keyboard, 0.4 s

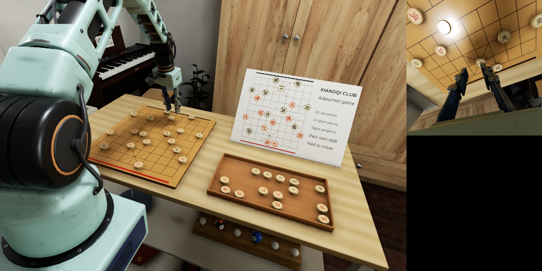R -106 449 882, 10 98 19, -87 -1 49, 35. Base. Camera 1306, 3 55 83, 100 -6 0

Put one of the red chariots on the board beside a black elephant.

> d52 r5 s99 k2 e36 j2
